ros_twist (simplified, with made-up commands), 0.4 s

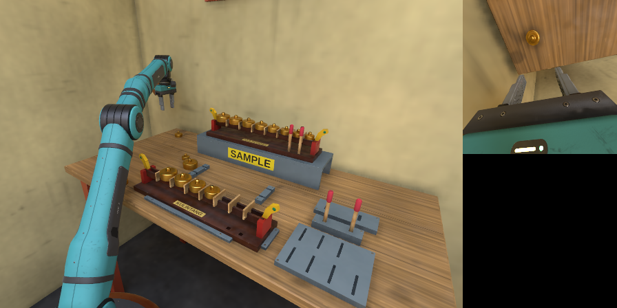R 579 785 162, 1 1 -100, -91 -41 -1, 60. Base. Camera 180 -533 479, 48 78 -41, 85 -52 1

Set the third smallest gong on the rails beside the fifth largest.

twist: {linear: {x: 0.050, y: -0.077, z: -0.171}, angular: {x: -0.02, y: 0.02, z: 0.00}}
gripper: {position: 0.060}
cmd_vel: {linear: {x: 0.000, y: 0.000}, angular: {z: 0.000}}
